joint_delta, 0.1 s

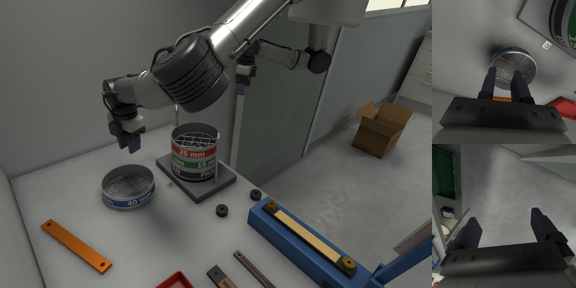R joints -15 15 -30 127 6 -106 34, 240 -140 167, 0 0 -100, 0 -100 0, 94. L joints 35 52 -65 86 59 -69 -70, 459 370 130, -1 0 -100, -97 22 1, 30. Torso joints 581. Base. Camera 25 907 593, 24 -79 -56, -94 -33 6

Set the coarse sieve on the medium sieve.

L525445479358519548294500 B500500500
